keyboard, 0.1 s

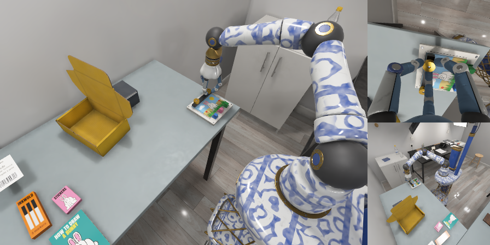R 124 599 672, 1 100 -1, 49 -1 -87, 24, tips 0 -20 147, 19 10 147, -15 9 147. Base. Camera 651, 1 78 62, 100 -2 0

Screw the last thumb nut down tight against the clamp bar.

> e10 x18 thumb 0 5 -2 index -6 -3 -4 middle 7 -4 -4
